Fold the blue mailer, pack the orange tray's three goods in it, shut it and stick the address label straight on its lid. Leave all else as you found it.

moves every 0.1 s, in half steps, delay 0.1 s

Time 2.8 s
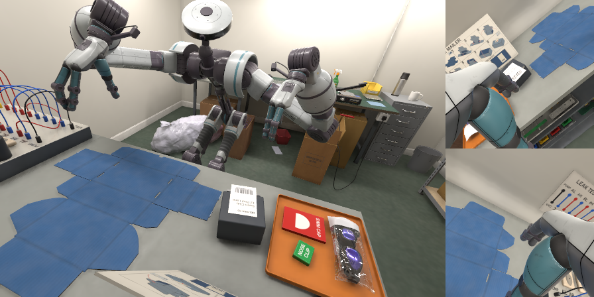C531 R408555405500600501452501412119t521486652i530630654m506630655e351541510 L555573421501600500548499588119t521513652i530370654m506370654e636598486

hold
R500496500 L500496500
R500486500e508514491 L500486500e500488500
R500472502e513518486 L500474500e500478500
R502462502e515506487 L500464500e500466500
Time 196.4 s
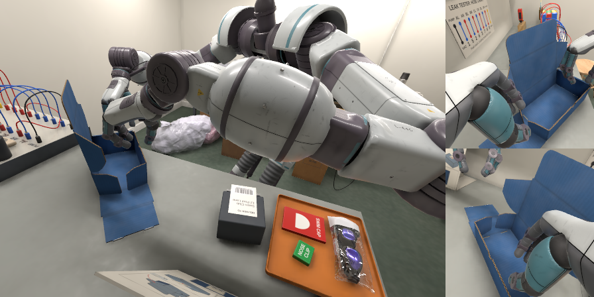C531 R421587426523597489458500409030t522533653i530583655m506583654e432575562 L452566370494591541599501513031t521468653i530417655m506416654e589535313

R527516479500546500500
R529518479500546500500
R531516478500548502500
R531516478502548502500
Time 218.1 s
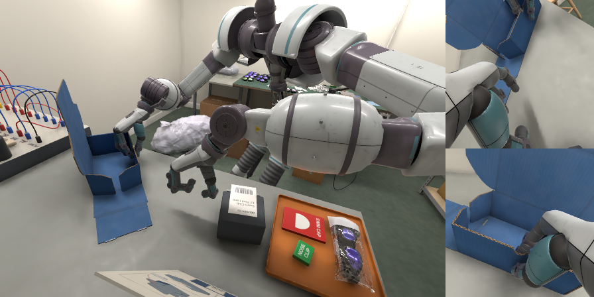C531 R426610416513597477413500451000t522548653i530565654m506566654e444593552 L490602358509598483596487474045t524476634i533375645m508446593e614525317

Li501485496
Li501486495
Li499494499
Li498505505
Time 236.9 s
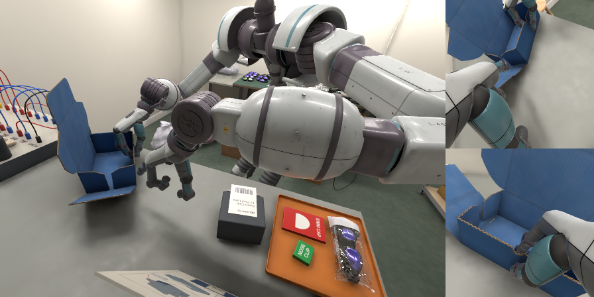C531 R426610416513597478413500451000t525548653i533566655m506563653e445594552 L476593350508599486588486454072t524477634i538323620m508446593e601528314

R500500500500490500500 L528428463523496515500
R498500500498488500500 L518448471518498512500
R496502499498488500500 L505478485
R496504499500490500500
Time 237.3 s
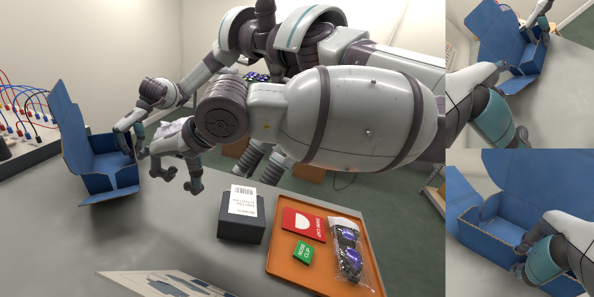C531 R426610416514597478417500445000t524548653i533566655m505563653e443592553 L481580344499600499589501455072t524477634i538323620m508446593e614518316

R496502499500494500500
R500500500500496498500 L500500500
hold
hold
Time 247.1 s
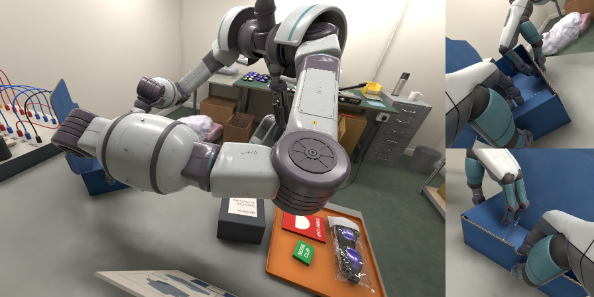C531 R426610416515597479419500441000t522548653i527566654m505563653e443591554 L421605383496600507544508410050t521477653i530407655m506407654e539549322

L498506502487500493500
L498502500
hold
Lm501501500
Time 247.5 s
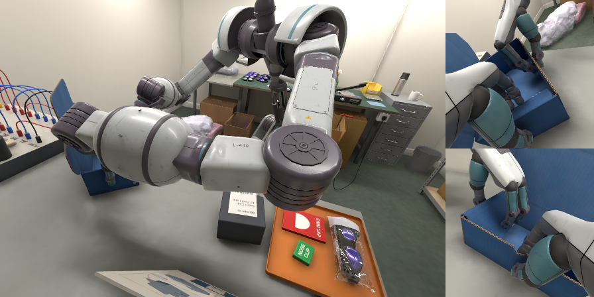C531 R426610416515597479419500441000t522548653i527566654m505563653e443591554 L421606383499600501544502410050t521477653i530407655m505406655e537548323

Rt501524490i502483492m501493496 Lt500499500i500501500
Rt500510497i501493498m500497499 L500502500t500495500
Rt499500500i499500500m500501500 L502504498
Rt499499500i498500500 L503504496t500498500i500502500m500502500
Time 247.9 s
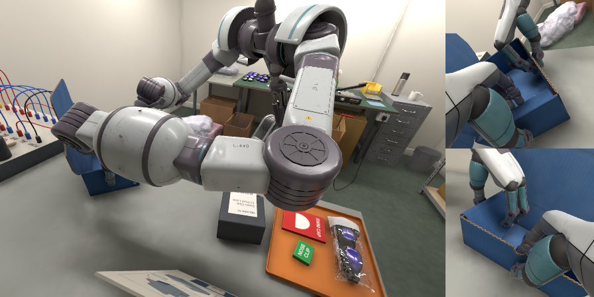C531 R426610416515597479419500441000t523547653i529567655m505564653e443591554 L421606383498600501544502410048t521475654i530407655m506406655e537548323

Ri499501500 L503504495498500500500t500496499i500505499m500504499
Rt500500499m500501499 L503506495
R500496500t500499499i499502499m500502499 L501504494t500495499i500505499m500504499
R500474500500506500500t500494499i499508499m500508500e489492494 L501504494
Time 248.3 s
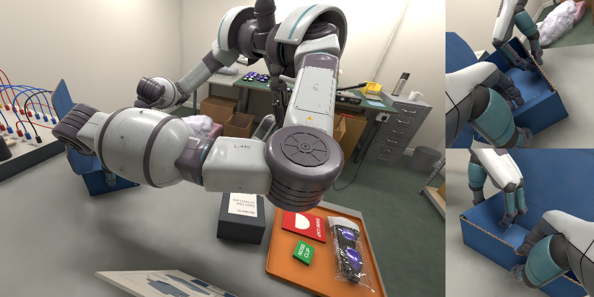C531 R426610416515597479419500441001t523545653i528569655m505566653e443591554 L422607382499600501544501410043t521473653i530410654m506409654e537548322

R500444500500514500500t499489500i501512499m500512501 L503504495i500504500
R500426500500518500500t499488501i502512500m500514502 L503504495t500496500i500504500m500503500
R502426500500516500500t499489501i502511501m500513502 L503504495t501495499i500505499m500503499
R500436500502506502500t500491501i501509501m501511501 L503504495t501494499i500506499m500504499e501492496
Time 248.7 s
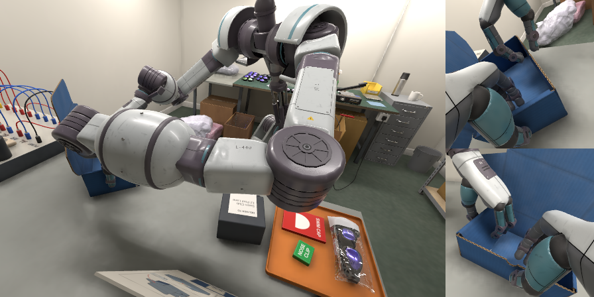C531 R425598416513596477414500450025t522535653i529581654m505579654e440590551 L422608381499600501544501410039t521471653i530412654m506411654e538548322

R498450502505492507500t500494500 L503504495498500500500t501493499i500506499m500504499e501492496
R495468503506472511500t500497500 L501504494t500494499i500506499
R493482503505456515500 L501504496t500495499m500503499
R491490504505448517500e474452540 L501502496t500495499i499505499m500503500
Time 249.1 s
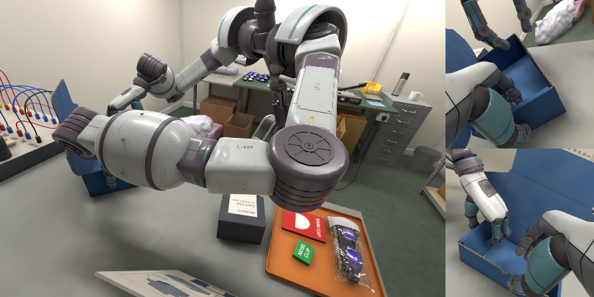C531 R424589417508598482423495436040t521528653i529588655m506588655e434583550 L423609379499600500544500410030t522466652i530416654m506415653e538547322

R491492504506446520500 L503502496
R491492504506446520500 Lt500496500i500505499
R493492505505446517500 L500502498t500496500m500502500
R493492505505446517500 Li500505500m500503500
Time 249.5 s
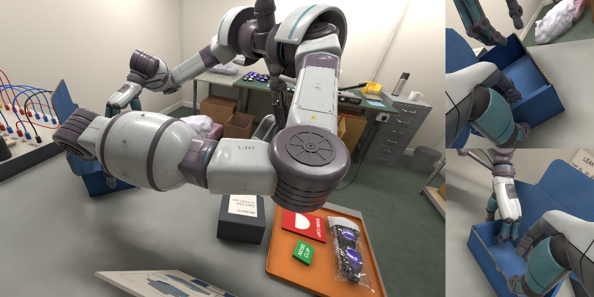C531 R423587418501599488451490413040t521527653i529588655m506588655e429576555 L423609379499600500544500410026t522464652i530417653m506416654e539547322

R493492505505446517500 Lt500496500
R491494506505448517500 Lt500496499i500505499m500503499
R491492506507448518500 Lt500494499i500505499m500503499
R491494504507446518500 Li500505499
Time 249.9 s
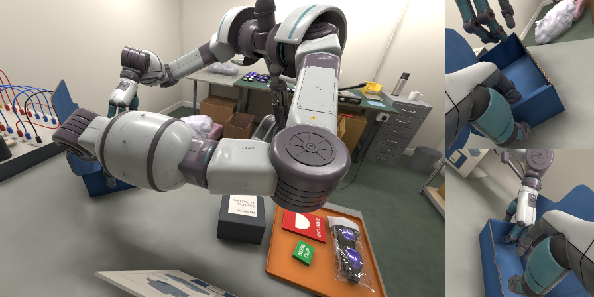C531 R421585419490599492494491401040t521527653i529588655m506588655e424566559 L423609379499600500544500410022t522462652i530420654m506419653e539547322

R491494504507446518500
R495494503505448515500 Lt500494499i500505499m500502500
R498494498505450515500
R510498480503460517500 Li500505499
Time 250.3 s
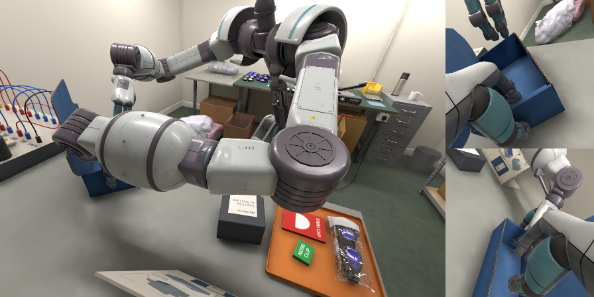C531 R419584420481598490534497406040t521527653i529588655m506588655e421560557 L423609379499600500544500410022t522462652i530420654m506420654e539547322

R525502456501472516500 Lt500493499i500506499m500503500
R540508433497482514500
R547510418495490513500 Lt500492498
R553512413493492513500
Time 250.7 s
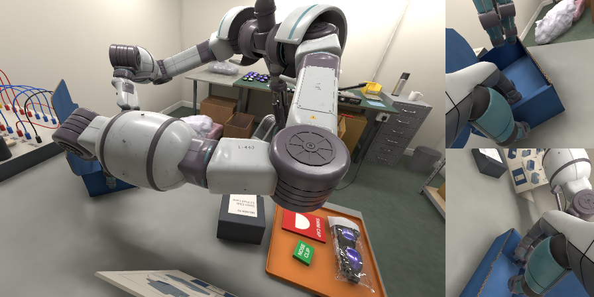C531 R425585409473595485548500412040t521527653i529588655m506588655e419562548 L423609379499600500544500410021t521462653i530421654m506420654e539547322

R555510413493492513500 Lt500491498i500507498m500504499
R549512418494494509500
R544516425494496507500e505518427
R536520434
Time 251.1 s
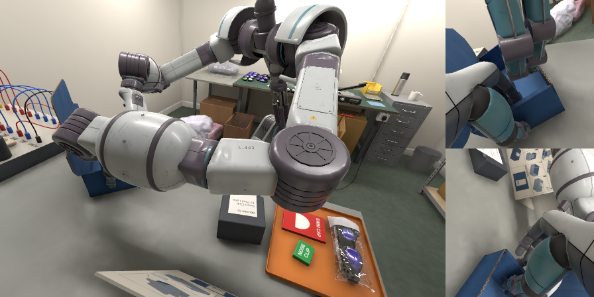C531 R437588389466592480552500415040t521527653i529588655m506588655e419568526 L423609379499600500544500410021t521462653i530421654m506421654e539547322

R530520441
R521516459
hold
hold
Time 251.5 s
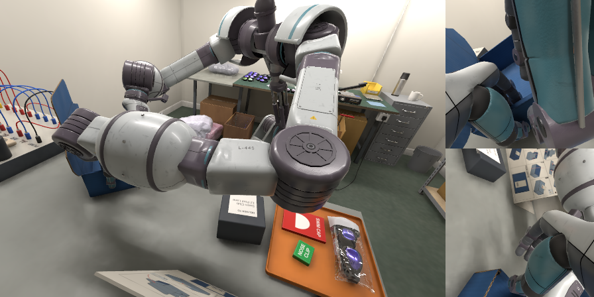C531 R441591380465591479552500415040t521527653i529588655m506588655e420571517 L423609379499600500544501410021t521462653i530421654m506421654e539547322

R500498502
hold
L500502500500500498500
hold
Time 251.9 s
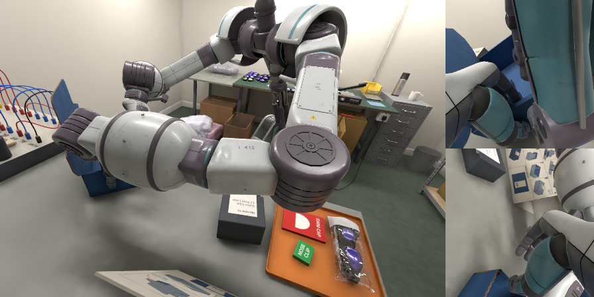C531 R441591380465591479552500415040t521527653i529588655m506588655e420571518 L423609379499600500544500410021t521462653i530421654m506421654e539547322

hold
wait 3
Lt500489497i499508498
L500500500t501481494i499513496m500506497
Lt501477493i499515495m500508497
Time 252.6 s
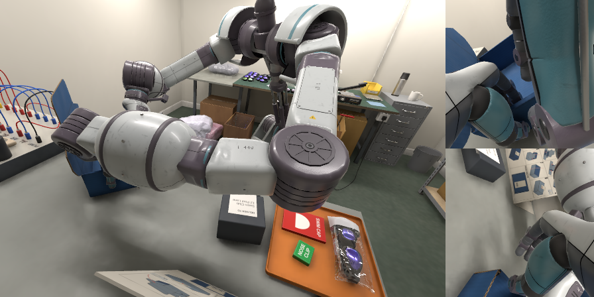C531 R441591380465591479552500415040t521527653i529588655m506588655e420571518 L423609379499600500544500410021t521462653i530421654m506421654e538547322

L500498500t502477493i500516495
hold
L500496500
hold
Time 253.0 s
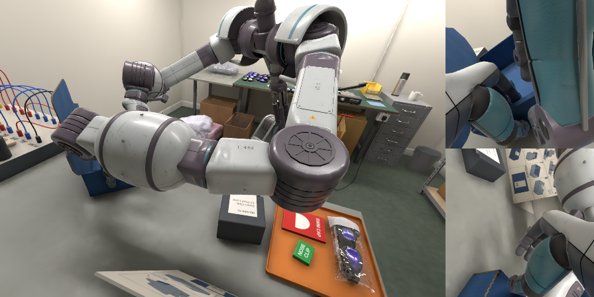C531 R441591380465591479552500415040t521527653i529588655m506588655e420571518 L423609379500600500544500410016t521460652i530423654m506422654e539547322

Lt501478493i499515495m501508498
hold
hold
Lt502480493i500514495m500507498
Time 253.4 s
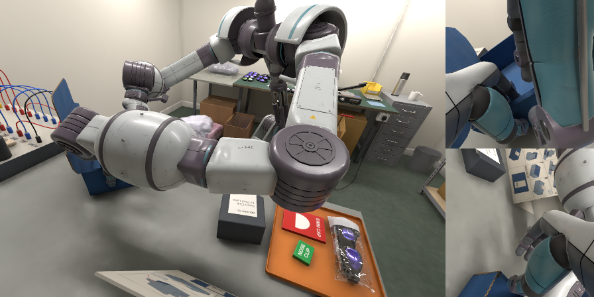C531 R441591380465591479552500415040t521527653i529588655m506588655e420571518 L423608379500600500544500410009t521456652i529427653m506426653e539547322

hold
Li500513496m500506498
hold
hold
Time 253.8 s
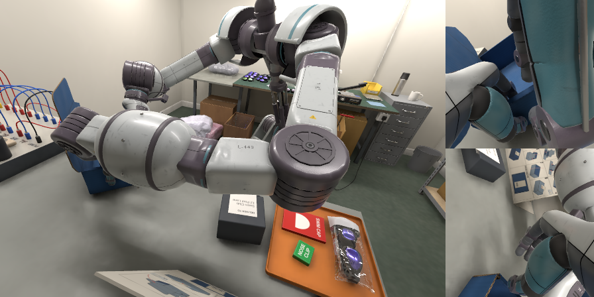C531 R441591380465591479552500415040t521527653i529588655m506588655e420571518 L423608379500600500544500410004t521452651i530428653m506427653e539547322

Lt502482494i500514495m500507498
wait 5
Lt501485495i499511496m500505498
L500502500t501488496i499509497m500504498
Lt501490497i500507497
L500504500t501492498i500507498m500503499
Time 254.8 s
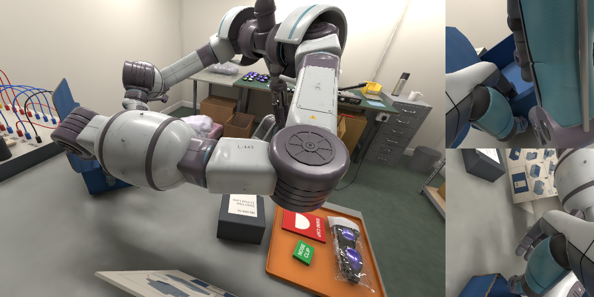C531 R441591380465591479552500415040t521527653i529588655m506588655e420571518 L423608379500600500544500410004t521453652i529429654m506428654e539547322

Lt501493498i500506498
Lt501493498i500505498m500502499
Lt501494498i500505498
hold
R500502500 Lt500495499i500505499
R497514504 Li500504499
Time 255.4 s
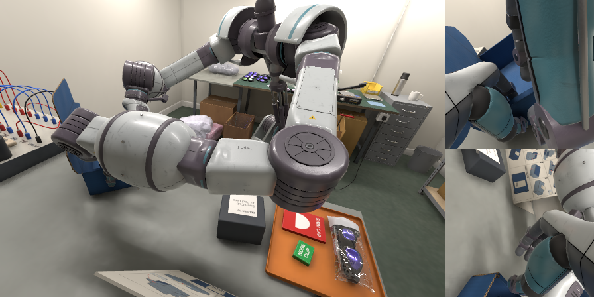C531 R441591380465591479552500415040t521527653i529588655m506588655e420571518 L423609379500600500544500410005t521454652i530429654m505428654e539547322

R497526505500502500500 Li500505499
R497528504 Lt500493498m501503499
R500522502 Li500506498
R500518500
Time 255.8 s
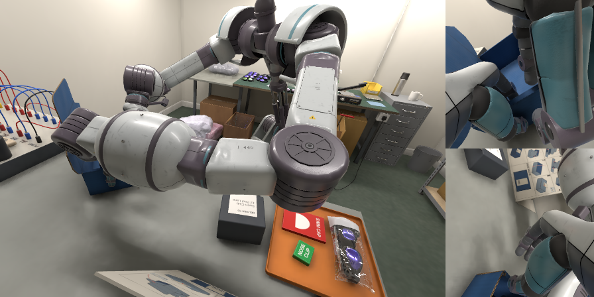C531 R440595381465591479551500414040t521527653i529588655m506588655e421573519 L423609379500600500544500410006t521455653i530429654m506428654e539547322

R500516500
R500520500
R498520500 L500500500
Rt502502500
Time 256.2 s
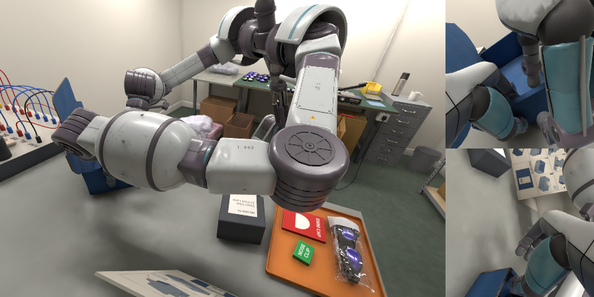C531 R440598381465591479551500414041t520526653i529588655m506588655e422574520 L423609379500600500544500410005t520455653i530430654m506428654e539547322

hold
hold
R500488500
R500474500t500502499
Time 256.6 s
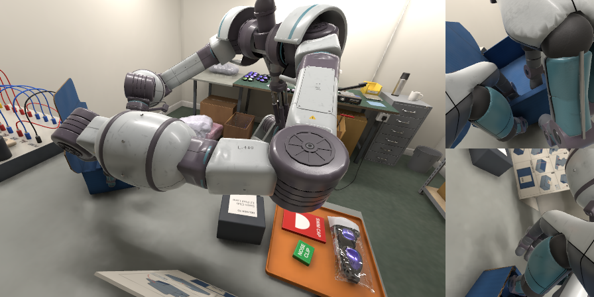C531 R440599381465591479551500414041t522527654i529588655m506588655e423574520 L423609379500600500544500410005t520455653i530430654m506427654e539547322

R503468495
R506474489 Lt502493498
R507488487t499499500
R505502487
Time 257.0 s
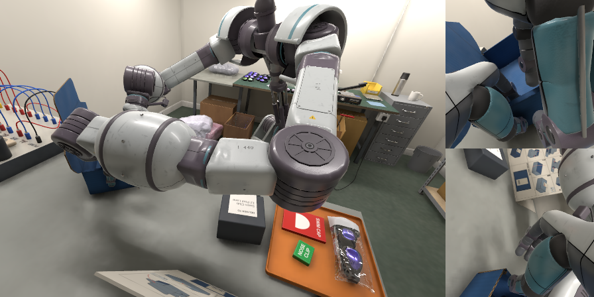C531 R441593380465591479551500414039t522529653i529588655m506588655e421573517 L423609379500600500544500410005t521455653i530430654m506427654e539547322

R504512491
R503516496
R500518500
R498520502
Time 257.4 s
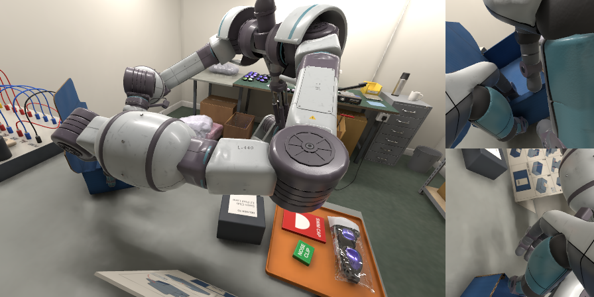C531 R442595378465591479551500414041t521527653i529588655m506588655e422573516 L423609379500600500544500410005t521455653i530430654m506427654e539547322

R496526499t502501501
R496530499t504501501
R495528497
Rt507500501
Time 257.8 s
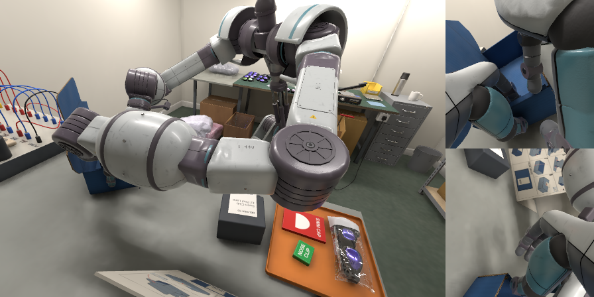C531 R442596379464591480551501414040t517528653i529588655m506588655e422574516 L423609379499600500544500410006t520455653i530430654m506427655e539547322

L498500500500500500500
Rt509500502
Rt510500502
Rt511500502
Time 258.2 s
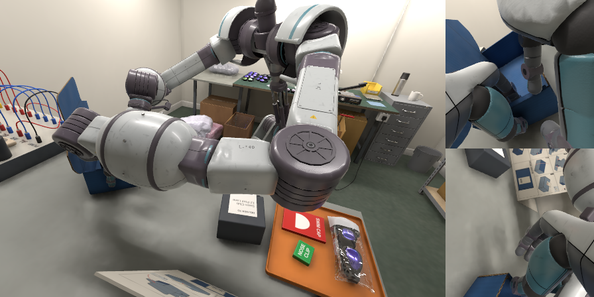C531 R442596378464591480551502414040t517528653i529588655m506588655e422574516 L423609379499600500544500410006t520455653i530430654m506428654e539547322

R492520498t511500501 Lt504490497m500505498
R494504499497502495500t512500501 Lt505484495i499509497m500507497
R496482501497506495500 Lt505481494i499511496m500508497
R496466509499510496500t510500500
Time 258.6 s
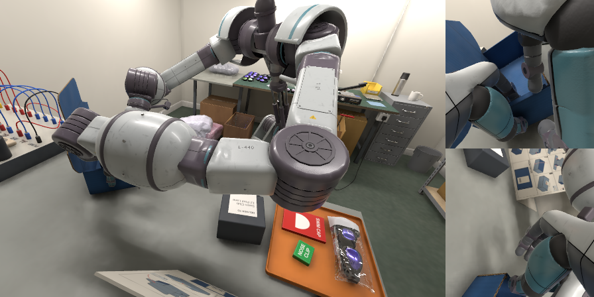C531 R442595379464591481549501413040t525528654i529588655m506588655e422574516 L423609379500600500544500410004t521454652i530430654m506428654e539547322

R493458525499510496500 Li500511496
R482464558502512492500t495500499 Lm500508496
R472474586502512488500t492500500
R467482599505512487500t493500500
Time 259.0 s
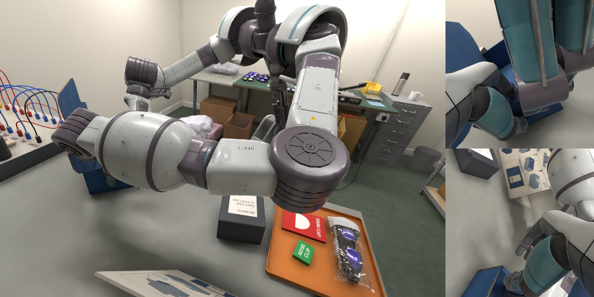C531 R439588387466593484542500409040t527528654i529588655m506588655e421572520 L423609379499600500544500410004t521454653i530430654m506428655e539547322

R465484603505514485500 L500500500
R465482601505514485500e498470602 L507500497500496500500
R467484601507514485500 L517500495500494500500
R467482601507514485500 L530500492500490500500
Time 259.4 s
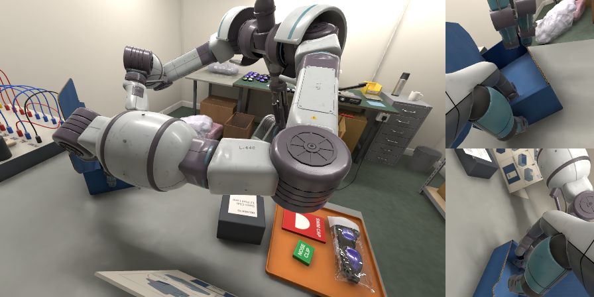C531 R432584409475596490533498406040t522528654i529588655m506588655e420567541 L424609378500600500545500411004t521454653i530430654m506428654e539547321

R463480599508514483500 L542500486500486500500
R457476589507518477500 L552502484500482500500
R453474580506524471500 L557502483500480500500
R445470570506528462500 L559502483502480500500
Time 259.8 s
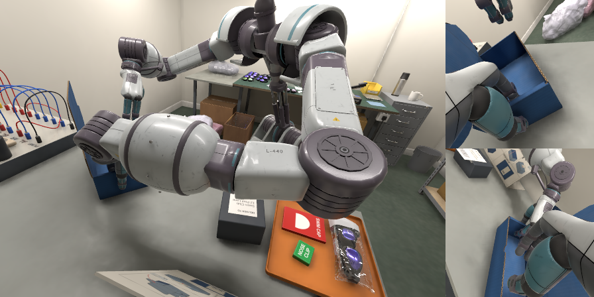C531 R425580429488599496521498402040t522528654i529588655m506588655e422560562 L433609376500600499555500416004t521454653i530430654m506428654e550546318

R439466561505530456500 L556500485502480500500e573480484
R437466559505532454500 L554502487500482500500
R442470555504532458500 L545500489500484500500
R464484536503520474500 L534502493500488500500
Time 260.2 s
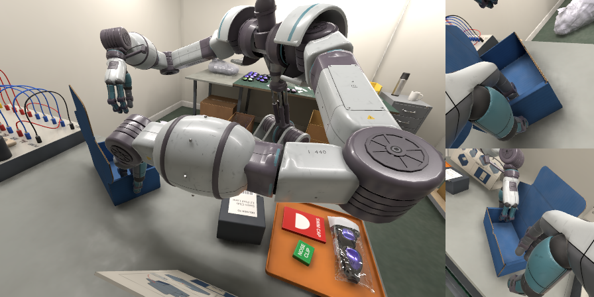C531 R413572444522598498495499400040t522528654i529588655m506588655e426552576 L446609372499600500567500426004t521454653i530430654m506428654e568542314

R487494512 L522500494500494500500
hold
hold
hold
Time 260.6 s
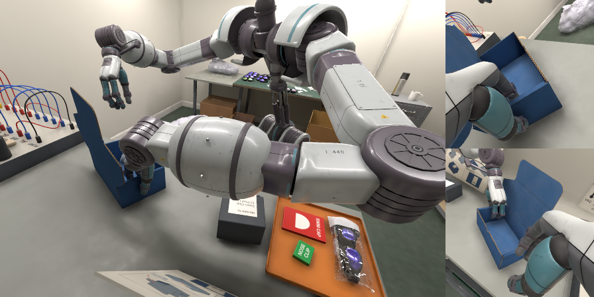C531 R411571446526597498492500400040t522528654i529588655m506588655e426552577 L449609372499600500569500428004t521454653i530430654m506429654e571541314

L500500500500498500500
hold
L500500500500500500500
L500500500t503487496i499509497m500505498
Lt501495499i500503499m500502499
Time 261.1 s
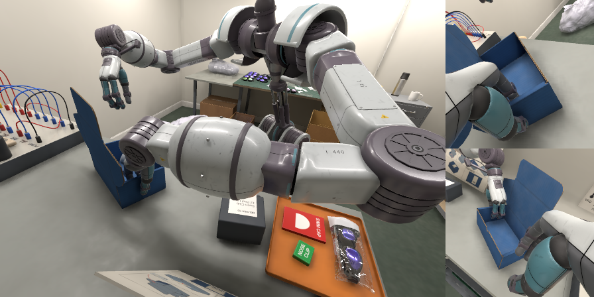C531 R411571446525597498492500400040t522528654i529588655m506588655e426552577 L449609372499600500570500428004t521454653i530430654m506429654e571541314

Lt500501500i500499500m500499500
hold
Lt500501500i500499500m500499500
Li500499500m500499500
Lt500503500i500497500m500497500
Lt500508500i500493500m500494500
Lt500511500i500490500m500491500
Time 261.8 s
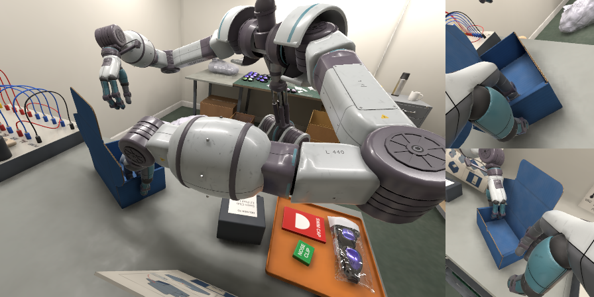C531 R411571446525597498492500400040t522528654i529588655m506588655e426552577 L449609372499600500570500428010t521457653i530427654m506426655e571541314

Lt500512500i500489500m500489500
Lt500512500i500488500m500488500
Lt500511500i500489500m500489500
hold
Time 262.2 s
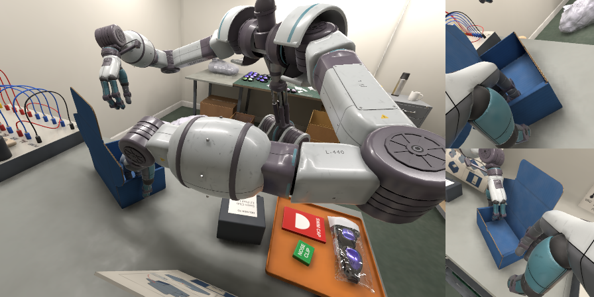C531 R411571446525597498492500400040t522528654i529588655m506588655e426552577 L449609372499600500570500428035t521470653i530414654m506414654e571541314

hold
hold
hold
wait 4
L500496500
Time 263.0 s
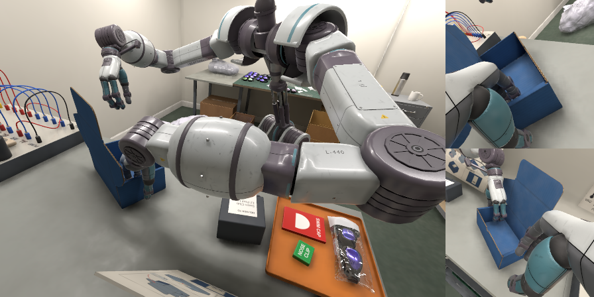C531 R411571446525597498492500400040t522528654i529588655m506588655e426552577 L449609372499600500570500428050t521477653i530407654m506407655e571541314

L500476500
L500452500
L500436500
L502430502
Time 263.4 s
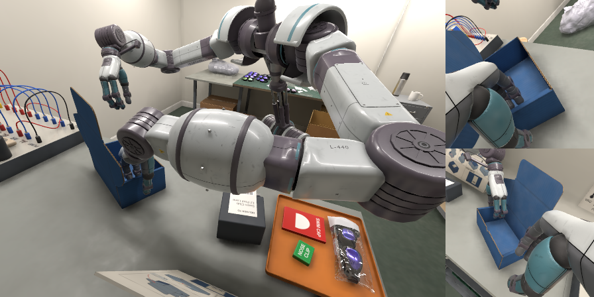C531 R411571446525597498492500400040t522528654i529588655m506588655e426552577 L449600372499600499570500428050t521477653i530407654m506407655e572538313

L508432500500498500500e508468491
L519436498500492500500
L547446491502482498500
L576454489502474498500
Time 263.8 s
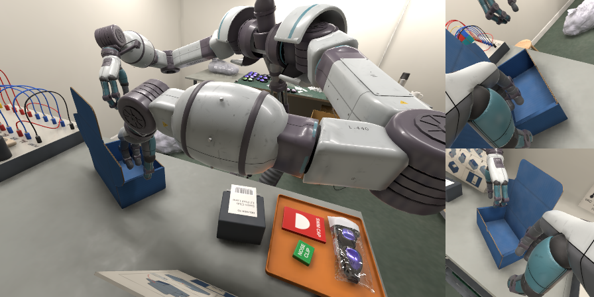C531 R411571446526597498492500400040t522528654i529588655m506588655e426552577 L452588371499600499573500431050t521477653i530407654m506407655e574533312

L597460487500468500500
R502498500 L596464489500468500500
L561478492502480500500
L521494498
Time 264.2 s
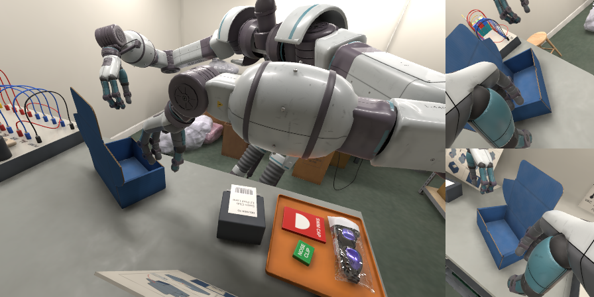C531 R411571446525597498492500400040t522528654i529588655m506588655e426552577 L471580368499600499586501449050t521477653i530407654m506407655e596524312

hold
L494504499500500498500
hold
hold
